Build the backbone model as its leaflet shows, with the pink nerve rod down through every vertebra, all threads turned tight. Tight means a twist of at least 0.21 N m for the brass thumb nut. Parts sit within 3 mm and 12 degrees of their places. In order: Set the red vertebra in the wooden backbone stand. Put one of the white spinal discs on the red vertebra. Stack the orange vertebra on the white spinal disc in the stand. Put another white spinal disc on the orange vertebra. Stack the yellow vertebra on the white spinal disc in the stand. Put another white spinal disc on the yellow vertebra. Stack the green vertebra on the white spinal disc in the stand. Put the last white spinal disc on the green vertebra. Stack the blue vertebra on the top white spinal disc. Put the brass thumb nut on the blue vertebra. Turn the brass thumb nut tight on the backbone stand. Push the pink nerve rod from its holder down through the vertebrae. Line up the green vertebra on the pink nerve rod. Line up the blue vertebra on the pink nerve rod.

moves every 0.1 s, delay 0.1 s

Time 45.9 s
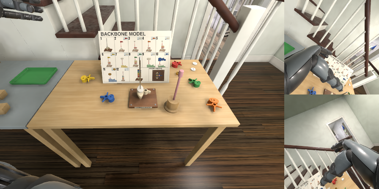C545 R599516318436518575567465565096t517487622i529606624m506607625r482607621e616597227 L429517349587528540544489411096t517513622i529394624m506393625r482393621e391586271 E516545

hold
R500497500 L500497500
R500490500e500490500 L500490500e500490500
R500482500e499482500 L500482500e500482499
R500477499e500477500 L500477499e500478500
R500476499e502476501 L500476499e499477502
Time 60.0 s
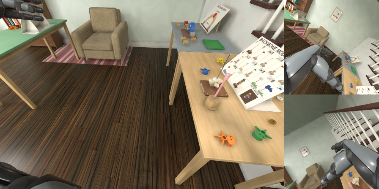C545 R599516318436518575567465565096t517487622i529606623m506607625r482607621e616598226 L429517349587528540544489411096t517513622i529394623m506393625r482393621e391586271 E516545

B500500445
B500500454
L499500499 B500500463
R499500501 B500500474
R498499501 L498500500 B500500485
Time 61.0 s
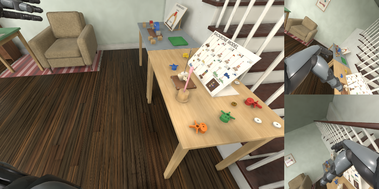C545 R599515318436517575567465565096t517487622i529606623m506607625r482607621e617597227 L429517348587528540544490411096t517513622i529394623m506393625r482393621e391586271 E516545

B540500499
B526500500
hold
hold
hold
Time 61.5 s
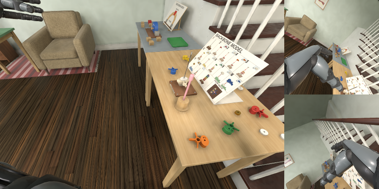C545 R599516318436517575567465565096t517487622i529606623m506607625r482607621e616597227 L429517349587528540544490411096t517513622i529394623m506393625r482393621e391586271 E516545

hold
hold
hold
hold
hold
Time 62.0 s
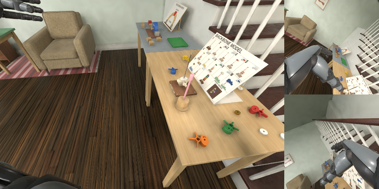C545 R599516318436518575567465565096t517487622i529606623m506607625r482607621e616597227 L429517349587528540544489411096t517513622i529394623m506393625r482393621e391586271 E516545

Rm500497500
Rm500480498r501487501
Rm500453484r503461495
Ri500499500m500443461r505439469
Rm500458455r504447452
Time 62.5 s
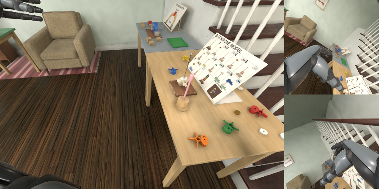C545 R599516318436518575567465565080t517487622i529606624m506562610r485568615e616597227 L429517349587528540544489411096t517513622i529394623m506393625r482393621e391586271 E516545

Rm500482466r502472452
hold
Rm500499495r500500490
Rt500501500i500497501r500500497
R503504501498500500500t500506502i499489502
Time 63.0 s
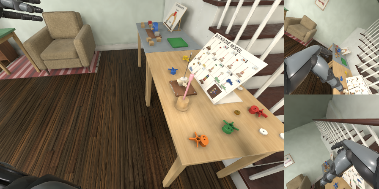C545 R599516318436518575567465565071t517487622i529605624m506544576r487540568e616597227 L429517349587528540544489411096t517513622i529394623m506393625r482393621e391586271 E516545

R508509503496501499500t500512502i499485502
R514517506493502498500t500514501i499488500
R521525509490503498500t500511500i500497500
R527531512487504498500t500502499i500498499
R530536513484504497500t500501500i500498500
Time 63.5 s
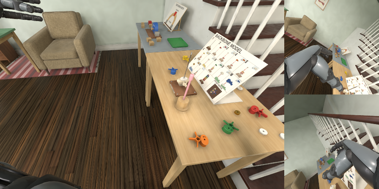C545 R608527322440531574569474567049t517502624i528591625m506544575r487540567e618596222 L429517349587528540544489411096t517513622i529394623m506393625r482393621e391586271 E516545

R532539514483504496500t500504500i500493500m500500498r500500499e507490494
R532538514483505496500t500502500i500500501m500500499e507489497
R532538515483505497500i500501500
R532538515483505497500m500500501
R532538514483505496500
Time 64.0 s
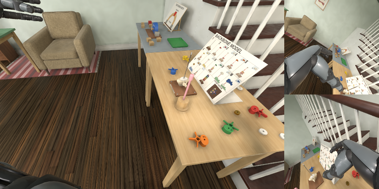C545 R626549330448557564574492567046t517504623i527589625m506544574r487540566e623589220 L429517349587528540544489411096t517513622i529394623m506393625r482393621e391586271 E516545

R531539514484504496500i500501500
R530540514485504496500e505489509
R530541514486504495500e503492511
R529542513487504495500e503493511
R527542512488504495500e502494511
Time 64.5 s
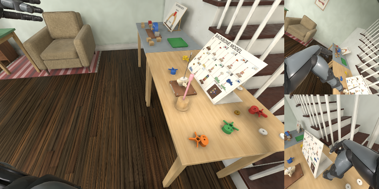C545 R644572337458577548578504562047t517504623i527590625m506544575r487540566e625583225 L429517348587528540544489411096t517513622i529394623m506393625r482393621e391586270 E516545

R526543512489503495500e500497512
R525544512491502495500e498500512
R523546511492502494500e497503512
R522547510493501494500e496504512
R521547510494501494500e495505513
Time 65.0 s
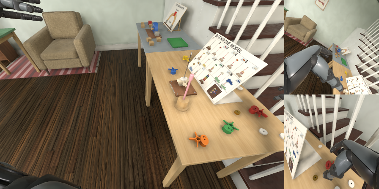C545 R658598343467588534581508558047t517503623i527590625m506544575r487540566e624583232 L429517348587528540544489411096t517513622i529394623m506393625r482393621e391586271 E516545

R521546510495501494500e494505515
R519543509495501494500e494504516
R516538509496501494500e494503516
R512529507497500496500e495502513
R507518504498500497500
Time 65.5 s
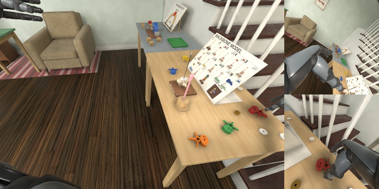C545 R668620347475593526582506557047t517503623i527590625m506544575r487540566e621584241 L429517348587528540544489411096t517513622i529394623m506393625r482393621e391586270 E516545

R504509502
R502504501
hold
hold
R499500500
hold
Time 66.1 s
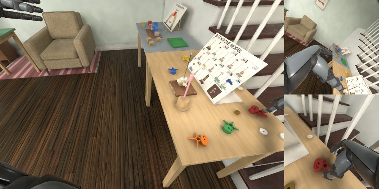C545 R670623348477594525582505556047t517503623i527590625m506544575r487540566e621584242 L429517348587528540544489411096t517513622i529394623m506393625r482393621e391586271 E516545

hold
R495505504t500501500
R490511508i500499500
R487515510t500507500i500494500m500500499r500500499
R486517510t500501500i500501500m500501500r500500501
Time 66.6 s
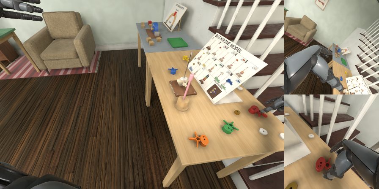C545 R667626350477594526582505556046t517504623i527589625m506544575r487540566e619586243 L429517349587528540544489411096t517513622i529394623m506393625r482393621e391586271 E516545

R490516508t500507500i500494500m500500499r500500499
R495513504t500499500i500500499m500500501r500500501
R497511502t500499500i500499500
R498511501499500500500
hold
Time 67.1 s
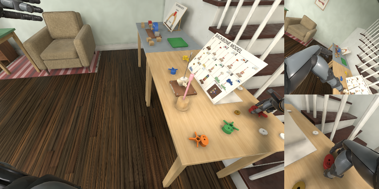C545 R663634353477594525582505556041t517507624i527586625m506544575r487540567e617588245 L429517349587528540544489411096t517513622i529394623m506393625r482393621e391586271 E516545

R500501500
Rt500501500i500498500
Rt500504500i500496500
hold
Ri500496500
Rt500503500i500496500
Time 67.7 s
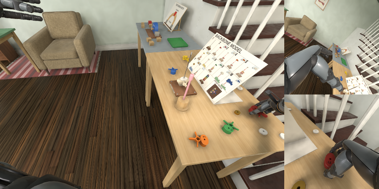C545 R663635354477594525582505556037t517510624i527583625m506544575r487540567e617588245 L429517349587528540544489411096t517513622i529394623m506393625r482393621e391586271 E516545

Rt500503500i500495500
Rt500503500i500495500
Rt500503500i500495500
Rt500503500i500498500
Ri500496499m500500499
R500500500t500509499i499490498m500500497r500500498
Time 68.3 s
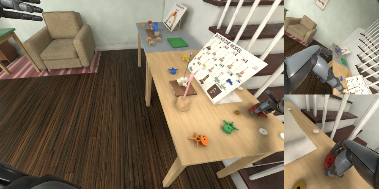C545 R663635354477594525582505556032t517513624i526578625m506544575r487540567e617588245 L429517349587528540544489411096t517513622i529394623m506393625r482393621e391586271 E516545

Rt501515498i499485497r500500497
Rt501516498i499485497m500500497
Rt502517498i499484497m500500497r500500497
Rm500500497r500500497
Ri499483497m500500497
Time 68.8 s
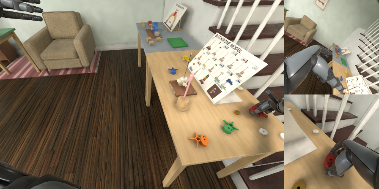C545 R663635354477594525582505556029t516514623i526576625m506544571r487540563e617588246 L429517349587528540544489411096t517513622i529394623m506393625r482393621e391586271 E516545

Rm500500497r500500497
R500499500
R500495500m500500497r500500497
R500490500
R500484500m500500497r500501498
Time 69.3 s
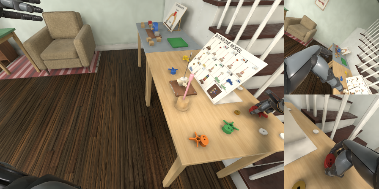C545 R663633354477594525582505556029t516514623i526576625m506544567r487540559e618587245 L429517349587528540544489411096t517513622i529394623m506393625r482393621e391586271 E516545

R499479500e502497498
R495474497500502500500
R489471492500505500500t504517498m500501498r500501499
R478471484500509500500
R468474477500512501500e507502471
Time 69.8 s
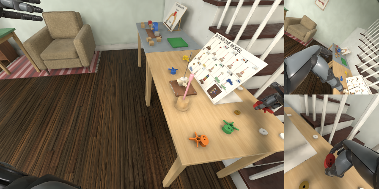C545 R659620351479594526586505551029t516514623i526576625m506545564r487542557e621586238 L429517349587528540544489411096t517513622i529394623m506393625r482393621e391586270 E516545

R463474473500514501500e506502473
R462474473500515500500e505499478
R462475473499515500500e504497484
R463475474499514501500e503497490
R467478476499513501500e505493494
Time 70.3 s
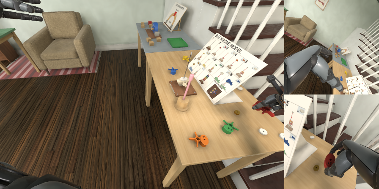C545 R639606337487594532596504526030t517514624i526576625m506545563r487542557e624586227 L429517349587528540544489411096t517513622i529394623m506393625r482393621e391586270 E516545

R472481480499511501500e508484496
R480486486499508501500e509479498
R487491491499505501500e508481499
R493496495e504489500
hold
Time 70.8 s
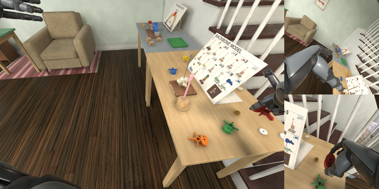C545 R628598328492594534599505510030t517514624i526576625m506545563r487542557e627577225 L429517349587528540544489411096t517513622i529394623m506393625r482393621e391586271 E516545

hold
hold
B499500500
B491500501
B477500504
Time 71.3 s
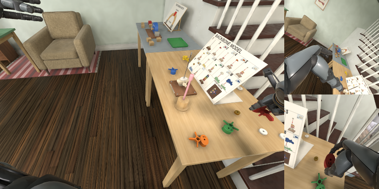C545 R628599328492594533599505510030t517514624i526576625m506545563r487542557e627577224 L429518348587528540544489411096t517513622i529394623m506393625r482393621e390586269 E516545

B463500506
B453500508
B448499509
B449499510
B456500507
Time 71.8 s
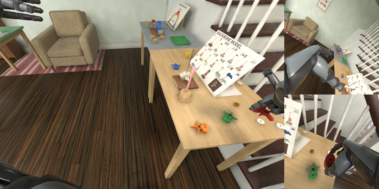C545 R628598328492594533599505510030t517514624i526576625m506545563r487542557e627578223 L429517349587528540544490411096t517513622i529394623m506393625r482393621e390586268 E516545

B469500503
B484500502
B501500501
B518500499
B533500499
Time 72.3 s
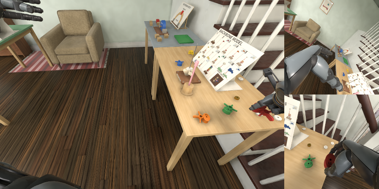C545 R628598328492594534599505510030t517514624i526576625m506545563r487542557e628578228 L429517349587528540544490411096t517513622i529394623m506393625r482393621e392586273 E516545

B544500500
B552500500
B556500500
R500500501 B556500500
B551500500
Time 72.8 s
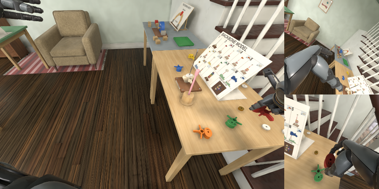C545 R628599328492594533599505510030t517514624i526576625m506545563r487542557e628578228 L429518349587528540544489411096t517513622i529394623m506393625r482393621e391586273 E516545

B542500500
B529500500
B514500500
hold
hold
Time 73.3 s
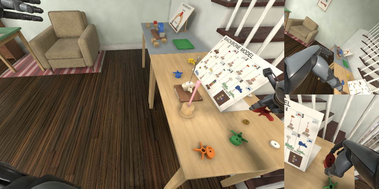C546 R628599328492594533599505510030t517514624i526576625m506545563r487542557e627577224 L429518348587528540544489411096t517513622i529394623m506393625r482393621e390586269 E516545

hold
hold
R497497506e502493505
R492490510500501500500e503486513
R486483516500502500500e503481523
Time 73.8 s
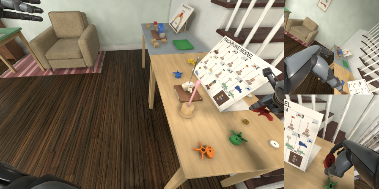C545 R627597329492594533599505510030t517514624i526576625m506545563r487542557e628575228 L429517348587528540544489411096t517513622i529394623m506393625r482393621e390586270 E516545

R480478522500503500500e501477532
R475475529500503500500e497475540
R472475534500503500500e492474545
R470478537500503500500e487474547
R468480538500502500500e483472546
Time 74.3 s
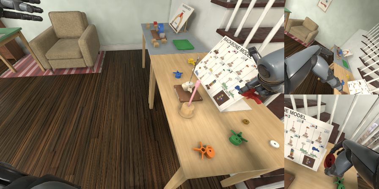C545 R614585344494594533600505504030t517514624i526576625m506545563r487542557e625561250 L429517348587528540544489411096t517513622i529394623m506393625r482393621e391586270 E516545

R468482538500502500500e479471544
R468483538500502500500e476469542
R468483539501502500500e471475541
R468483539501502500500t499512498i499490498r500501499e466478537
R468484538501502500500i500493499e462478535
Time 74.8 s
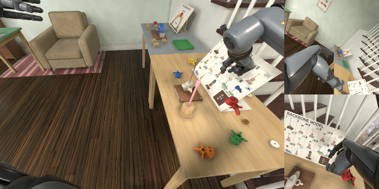C545 R596576366495594533600505499006t519530622i525560622m506545563r487542557e610546274 L429518348587528540544490411096t517513622i529394623m506393625r482393621e391586270 E516545

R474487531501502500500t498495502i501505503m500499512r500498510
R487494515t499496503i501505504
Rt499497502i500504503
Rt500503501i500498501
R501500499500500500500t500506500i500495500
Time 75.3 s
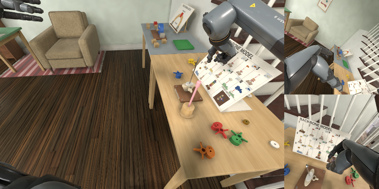C545 R588571376496594534600505497006t517530624i525561625m506544574r487540566e601542281 L429518349587528540544489411096t517513622i529394623m506393625r482393621e391586270 E516545

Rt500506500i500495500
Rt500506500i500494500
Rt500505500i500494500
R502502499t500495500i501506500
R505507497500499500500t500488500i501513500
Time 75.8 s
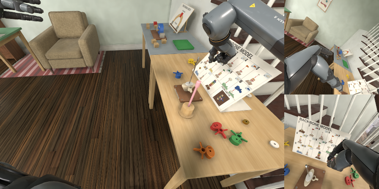C545 R588572376496594533600505497000t517538624i524554625m506544575r487540567e601542281 L429518349587528540544489411096t517513622i529394623m506393625r482393621e391586270 E516545

R509515494500498500500t500482500i502521501
R514525490500497500500t500481500i502519500
R519534486500497501500t500481500i502518500
R522540483500496501500t500481500i502517499
R522542479500495500500
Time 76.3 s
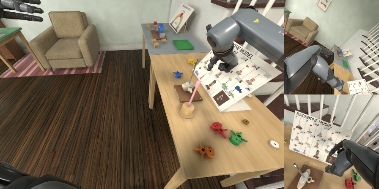C545 R595585371495594533600505502032t517514624i526579626m506544575r487540567e611549273 L429518349587528540544489411096t517513622i529394623m506393625r482393621e391586270 E516545

R518541473500495500500
R513539467500496501500
R507535461500496501500
R502531457500496500500
R498527455500497500500
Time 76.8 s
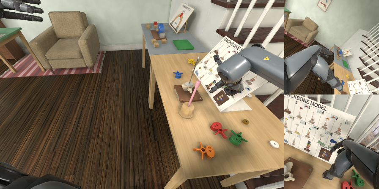C545 R602606354492594533599505511047t517503624i527589625m506544575r487540567e624555254 L429518349587528540544489411096t517513622i529394623m506393625r482393621e391586270 E516545

R496526454500497501500
R495526453499496501500
R496524455499496501500
R496521460
R496518468499498500500
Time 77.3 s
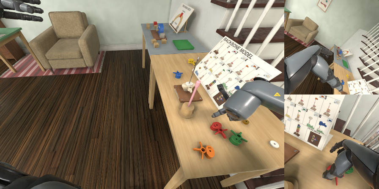C545 R601621329489594533598505517047t517503624i527589625m506544575r487540567e630554236 L429518349587528540544489411096t517513622i529394623m506393625r482393621e391586271 E516545

R498512479
R499507487500499500500
R500503494
R500502498
R500501499
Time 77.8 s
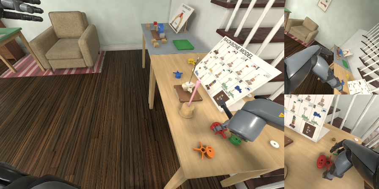C545 R600625320489594533598505519047t517503624i527589625m506544575r487540567e631553232 L429518349587528540544489411096t517513622i529394623m506393625r482393621e391586271 E516545

hold
hold
R500504506i500499500
R500508511499501500500t500499500
R499511513t500504500i500495500m500500499r500500499
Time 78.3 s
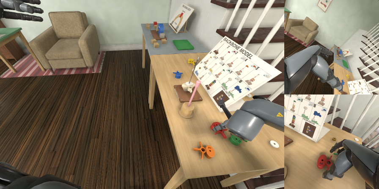C545 R600627322489594532598505518047t517503624i527588625m506544575r487540567e631555234 L429518349587528540544490411096t517513622i529394623m506393625r482393621e391586271 E516545

R499513513500501500500t500501500i500498500m500499500r500500501
R499512510t500503500m500499500r500500501
R499511505t500504500i500495500r500501500
R499511502t500500499i500501500r500500499
R500509501t500501500i500498500m500501500
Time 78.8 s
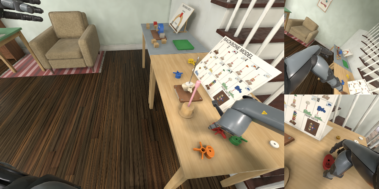C545 R599634327489594532598505517040t517507624i527583625m506543575r487541567e629561239 L429518349587528540544489411096t517513622i529394623m506393625r482393621e391586270 E516545

R499505500t500499500i500503500r500499500
hold
R500500500r500500501
Rt500501500i500497500
Rt500503500i500496500
Ri500496500
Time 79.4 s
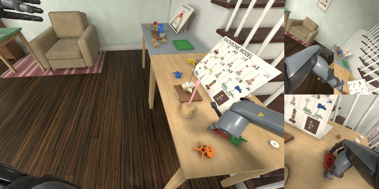C545 R599636327489594532598505517041t517506624i527584625m506544575r487540567e629561239 L429518349587528540544489411096t517513622i529394623m506393625r482393621e391586270 E516545

Rt500503500i500495500
Rt500502500i500495500
Rt500502500i500495500
Rt500503500i500495500
Rt500503500i500495500
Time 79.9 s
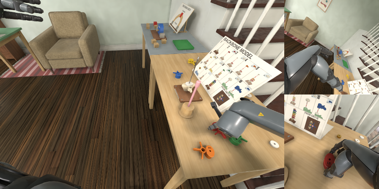C545 R599636327489594532598505517034t517510624i526577625m506544575r487540567e629561239 L429518349587528540544489411096t517513622i529394623m506393625r482393621e391586270 E516545

Rt500503500i500495500
Rt500502500i500497500
Rt500508499i499492498m500500498r500500498
Rt501514499i499486497m500500497r500500497
Rt501516498i499485496
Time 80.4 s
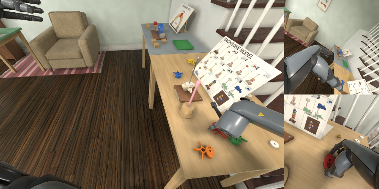C545 R599635327489594532598505517031t516511623i526574625m506544573r487540566e629561239 L429518349587528540544489411096t517513622i529394623m506393625r482393621e391586270 E516545

Rt502518498i499484496m500500497r500500497
Rm500500497r500500497
Ri499484497m500500497r500500497
Rm500500497r500500497
R500499500
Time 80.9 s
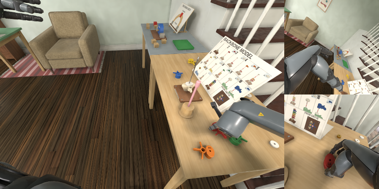C545 R599635327489594532598505517030t515512623i526574625m506544569r487540561e629561239 L429518349587528540544489411096t517513622i529394623m506393625r482393621e391586270 E516545

R500495500t504517498m500500497r500500497
R500489500
R500483500
R500478501m500500497r500501498
R500472506
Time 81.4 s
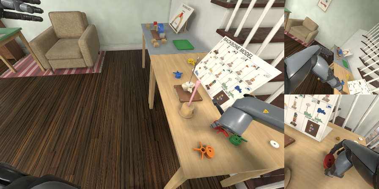C545 R599628327489594532598505517030t516513623i526574625m506544565r487540558e630558238 L429518349587528540544489411096t517513622i529394623m506393625r482393621e391586270 E516545

R499466513500501500500
R498464523500502500500m500501499r500502499
R497462532500503500500
R496461536499503500500
R496460537500503499500
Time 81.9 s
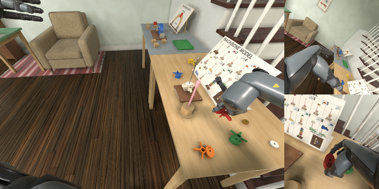C545 R598608341490594532599506514031t516513623i526574625m506545563r486543556e627554248 L429518348587528540544489411096t517513622i529394623m506393625r482393621e391586270 E516545

R496461537501503499500
R496461536500503500500
R496460536500503500500
R496460537501503499500
R495461537501503499500
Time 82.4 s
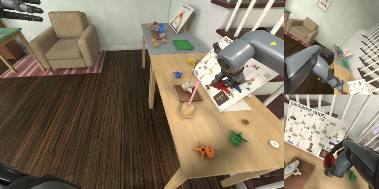C545 R595586361492594533600505508031t516513623i526574625m506545563r486543556e617549266 L429518348587528540544489411096t517513622i529394623m506393625r482393621e391586270 E516545

R493462537501503500500
R485467537501504500500
R477473537501505499500
R473480533501505499500
R473486528501505499500
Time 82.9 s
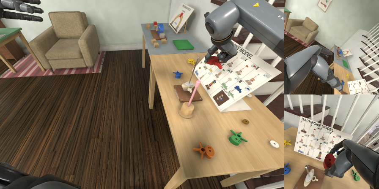C545 R586569380495594533600506500031t516513623i526574625m506545563r486543556e596540283 L429518348587528540544489411096t517513622i529394623m506393625r482393621e391586270 E516545

R480492519501504499500
R488496511
R495498505501501500500
R498499502
hold
